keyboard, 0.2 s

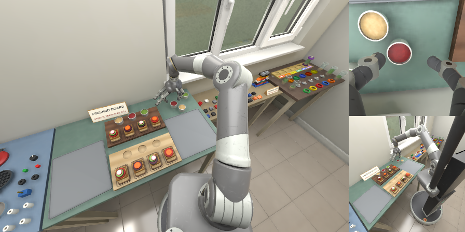R -12 682 682, -5 100 -2, -95 -6 -31, 69, tips 0 -47 176, 30 124 157, 0 44 178, -30 125 157. Base. Camera 778, 0 79 61, 100 0 0

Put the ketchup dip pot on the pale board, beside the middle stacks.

> d6 f17 w11 q1 x1
